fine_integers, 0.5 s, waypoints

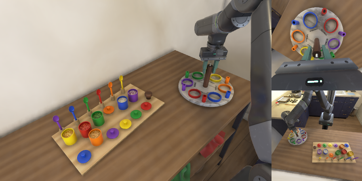R 553 -359 120, -1 0 -100, 56 83 0, 36. Base. Camera 99 313 631, 68 -36 -64, -52 -85 -7
55307,-35872,11978,-9205,-29962,-20,3606,0,0,0

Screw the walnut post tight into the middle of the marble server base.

55270,-35873,11967,-10584,-29551,67,6,-49,21,-1
